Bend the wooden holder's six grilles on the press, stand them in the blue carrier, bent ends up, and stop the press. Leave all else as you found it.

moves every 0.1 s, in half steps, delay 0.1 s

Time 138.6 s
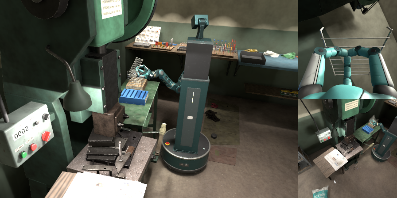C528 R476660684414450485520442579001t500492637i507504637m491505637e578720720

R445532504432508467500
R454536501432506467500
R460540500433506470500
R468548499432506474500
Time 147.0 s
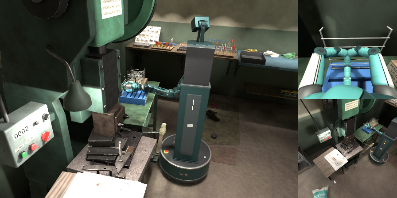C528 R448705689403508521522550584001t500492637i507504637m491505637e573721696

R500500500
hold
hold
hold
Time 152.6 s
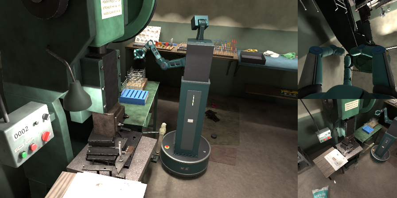C528 R473655750456513411551423463015t500484637i514508636m486508637e548677765

B531500505
B517500505
hold
hold
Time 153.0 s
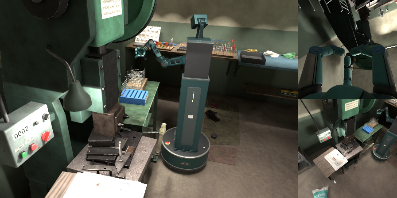C528 R474655762457513411552423464015t500484637i514508636m486508637e549677779

hold
hold
R502500504
hold
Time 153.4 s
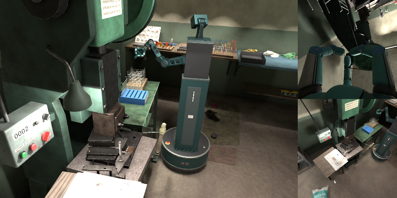C528 R474654761457514411552423463015t500484637i514508636m486508637e549677778

hold
hold
hold
R503510510505496504500
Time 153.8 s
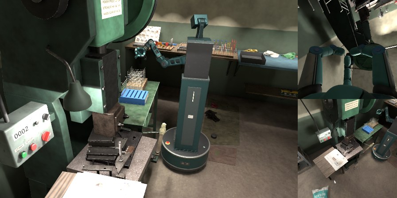C528 R474654761457514411552423463015t500484637i514508636m486508637e549677778

R504526521511492506500
R510546537521486508500
R513564550529480512500
R516578559534476515500
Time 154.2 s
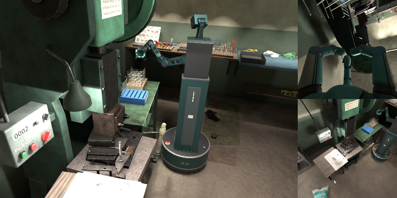C528 R476660766462520410557428460015t500484637i514508636m486508637e550676780

R516586562537474518500
R517584555537472518500
R515578546534474515500
R510560533524480511500
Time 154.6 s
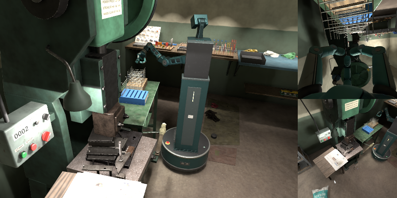C528 R479679778476539411573447457015t500484637i514508636m486508637e552675784

R506540519515488506500
R502518507509496504500
R502506501504500501500
hold
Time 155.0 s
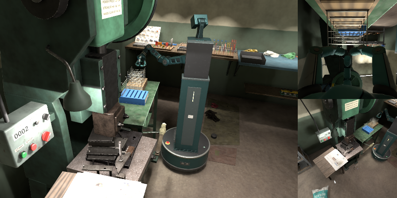C528 R481688783483550415580457458015t500484637i514508636m486508637e553675785

hold
hold
hold
R500500497
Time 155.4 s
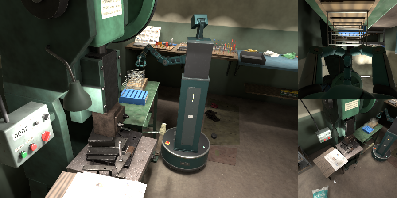C528 R481689783483550415580457458015t500484637i514508636m486508637e553675785

R498506486
R496514475
R493522460
R491528451
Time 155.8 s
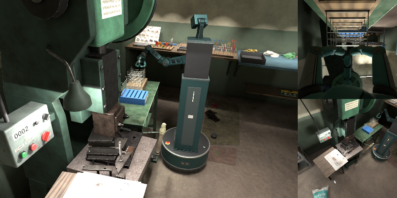C528 R481690781483550415580457458015t500484637i514508636m486508637e553677783

R492524457
R494518468
R497512480
R500508487
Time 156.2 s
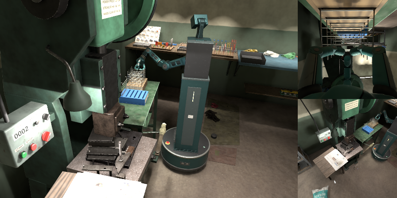C528 R479695772483550415580457458015t500484637i514508636m486508637e553684778

R499502494
hold
hold
R500500500
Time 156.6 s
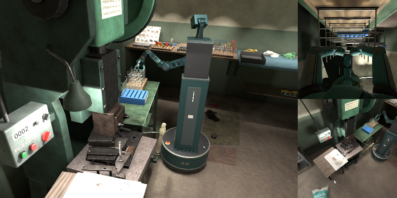C528 R478696770483550415580457458015t500484637i514508636m486508637e553685777

hold
hold
hold
hold
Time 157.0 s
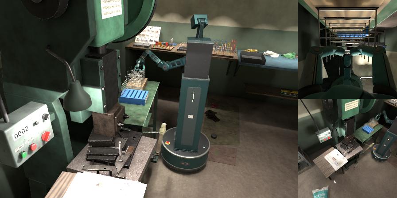C528 R478696770483550415580457458015t500484637i514508636m486508637e553685777

hold
hold
hold
hold
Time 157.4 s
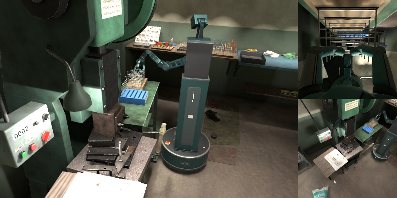C528 R478696770483550415580457458015t500484637i514508636m486508637e553685777

Rt500505500i496498501m505497500
hold
Rt500505500i496498500m505497500
Rt500505500i495497500m505497500
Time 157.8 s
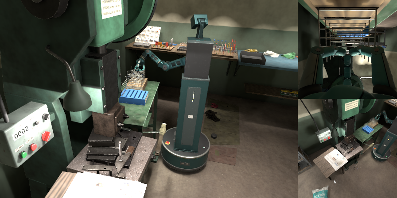C528 R478696770483550415580457458009t500488637i512507637m489506637e553685777

Rt500505500i495497500m500500499
Rt500505500i495497500
Rt500501499i498499498m504498497
Rt500502497i496497495m507496496
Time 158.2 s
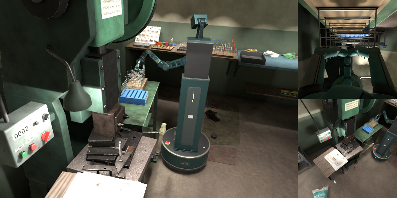C528 R478696770483550415580457458002t500493637i508504638m490506637e553685777

R500496500m507496496
R502488501t500503497i495497496m507496496
R500474503
R502456507
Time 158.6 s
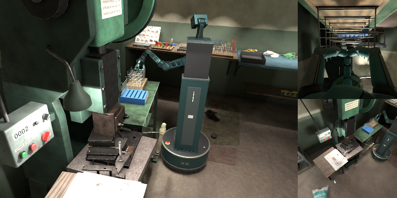C528 R478695770483550415580457458001t500492636i508504637m492505637e552685777

R505442514
R506434522
R516436535497504500500t500504497m507496496
R535440554494512501500i494496495m508496495
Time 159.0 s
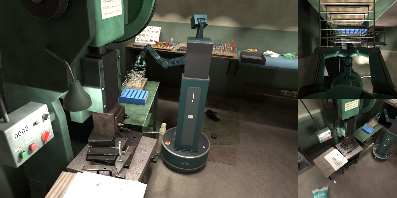C528 R479684773482550415580457458001t500492636i508504637m492505637e551678780

R559450571493520502500t500505497i493496495m508495495
R584462585492528504500t500505496i492496494m509495494
R600472590490534503500t500506496
R607476587489538504500t500506495i491495493m510494493
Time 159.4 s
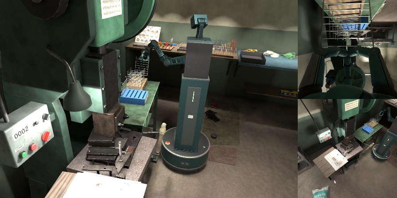C528 R491673787469546417574456448001t500492637i508504637m492505637e559678789

R611478583489540504500
R614482578488540506500
R615484573490540507500
R613484569492540507500
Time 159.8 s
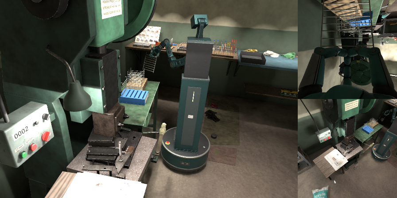C528 R514668806443538427557454432000t500492637i508504637m492505637e578687798

R597486557492534507500
R568492539494524505500
R539496522496514502500
R514498508
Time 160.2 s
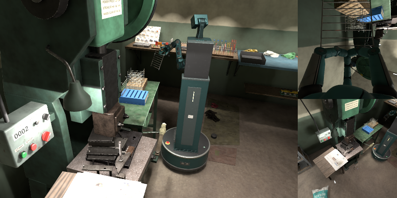C528 R534665819425531442540453422000t500492637i508504637m492505637e595692802

hold
hold
hold
hold
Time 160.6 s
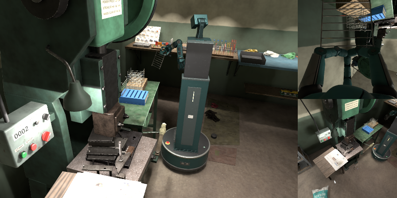C528 R536665820423531444538452421000t500492637i508504637m492505637e597693802

hold
hold
hold
B498500500
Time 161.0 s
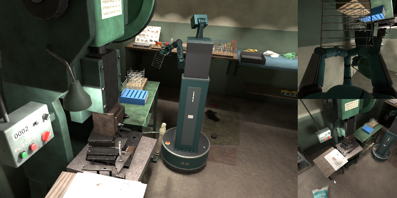C528 R536665820423531444539452421000t500492637i508504637m492505637e596693802

B493500501
B488500501
B482500501
B477500501
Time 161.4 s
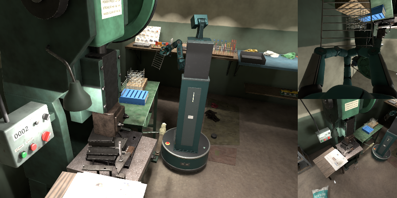C528 R536665818423531444539452421000t500492637i508504637m492505637e596693799

B473500502
B469500502
B463500501
B457500501
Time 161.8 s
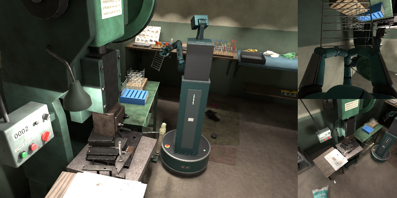C528 R534665805424531443539452421000t500492637i508504637m492505637e594693788

B452500501
B449500502
B446500502
B442500502
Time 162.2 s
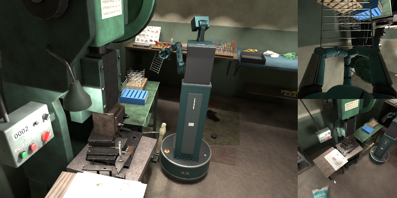C528 R530665785424531443539452421000t500492637i508504637m492505637e591693768

B438500502
B436500503
B434500503
B431500503
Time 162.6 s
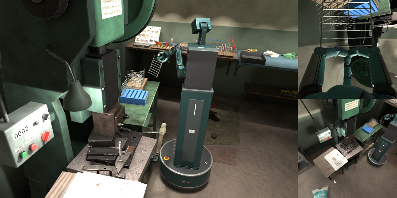C528 R526665758424531443540452422000t500492637i508504637m492505637e587693741

B429500503
B428500503
B427500503
B426500503
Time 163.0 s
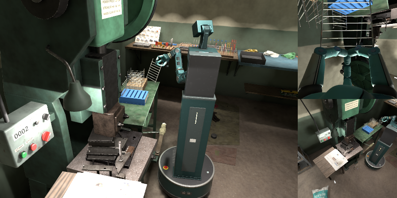C528 R522665727425531442540452422000t500492637i508504637m492505637e583693711

B426500503
B426500503
B426500503
B427500503
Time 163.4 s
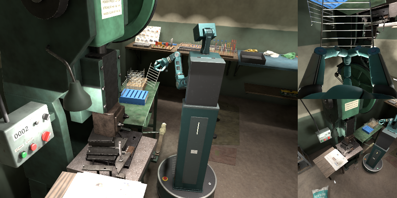C528 R517665694425531441541452422000t500492637i508504637m492505637e578693678

B428500503
B430499503
B432499503
B434500501
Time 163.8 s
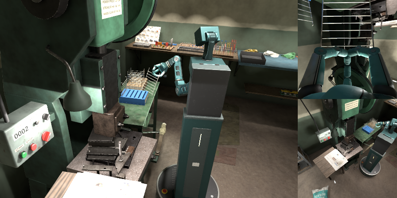C528 R513665662426531441542452423000t500492637i508504637m492505637e574693647

B436500500
B440500502
B443500503
B447500502
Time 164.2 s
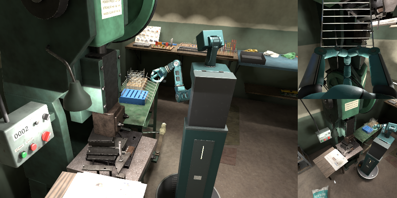C528 R510664633426531440542452423000t500492637i508504637m492505637e571693619

R500500503 B450500502
B455500502
B459500502
B464500501
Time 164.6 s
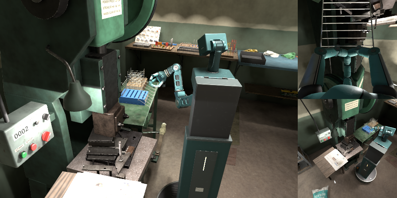C528 R507664611426531440543452423000t500492637i508504637m492505637e568693597

B468500501
B473500501
B478500501
B484500501
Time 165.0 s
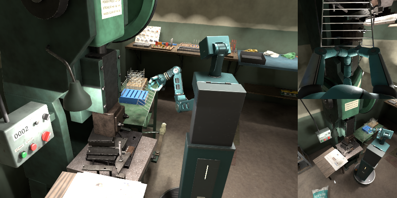C528 R505664597427531440543452423000t500492637i508504637m492505637e567693582

B489500500
B494500500
hold
hold
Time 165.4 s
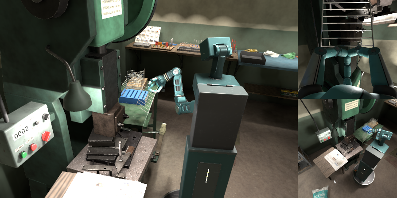C528 R505664591427531439543452423000t500492637i508504637m492505637e566693577

hold
hold
hold
hold
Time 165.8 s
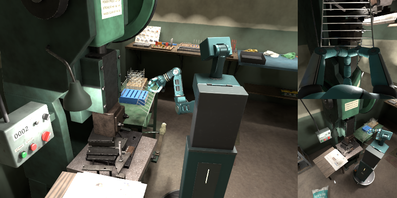C528 R505665591427531439543452424000t500492637i508504637m492505637e566693577

hold
R486510509500504500500
R467522520500508500500
R439540535501514498500
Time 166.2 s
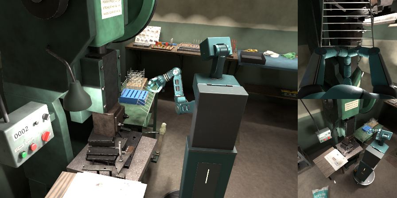C528 R504665592426531440542452423000t500492637i508504637m492505637e566693577

R417556548501520498500
R404568555502524497500
R400574557504528495500
R401578553504528495500
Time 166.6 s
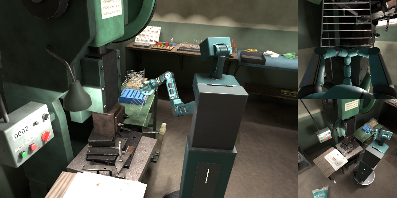C528 R487677602420533450531452418000t500492637i508504637m492505637e559695573

R411580546505528494500
R441572539505524494500
R476560529506516492500
R514544525507510488500
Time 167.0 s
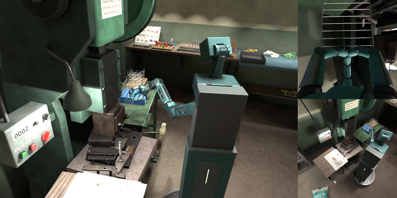C528 R469693613414537466514453413000t500492637i508504637m492505637e552696568

R543532522506504482500
R559526521509502474500t500506496i492495494m509495494
R560528520511500468500t500505497i493496495m508495495
R554532518512500464500t500505496i493496494
